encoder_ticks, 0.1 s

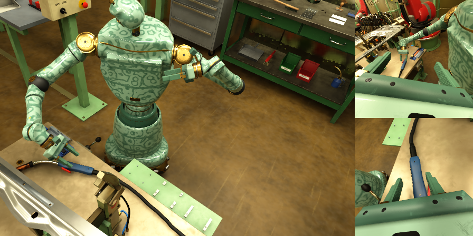R joints 59 47 -52 78 -97 77 -93, 579 -228 749, 11 71 -70, 99 -15 0, 58. L joints 48 66 3 135 -67 74 -69, 363 166 1129, 10 -95 -29, -91 3 -41, 110. Torso joints 206. Base. Camera 1319 173 1824, -71 5 -70, -4 99 11
2716,2588,1458,2934,942,2926,985,58,2597,2803,2079,3586,1280,2891,1268,110,206,0,0,2048

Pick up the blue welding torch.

2716,2573,1454,2926,936,2917,991,58,2596,2803,2079,3585,1280,2892,1267,110,206,0,0,2048
